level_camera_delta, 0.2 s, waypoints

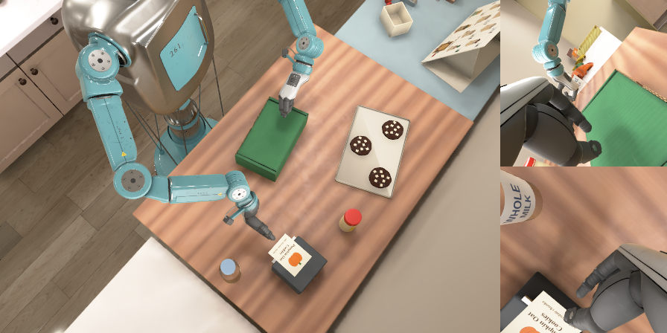R 32 1263 261, 69 38 -62, -28 93 25, 9, tips 15 30 125, 15 64 125, 6 43 75. L 96 1220 671, -2 93 -38, 49 34 80, 6, tips 15 -32 124, 15 -62 125, 6 -44 74. Base. Camera 2250, -2 93 36, 100 2 0

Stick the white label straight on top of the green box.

R506502496500500500501t500500500i499500500m500500500 L500500500500500500501t500501500i500500500m500500500 B500500500
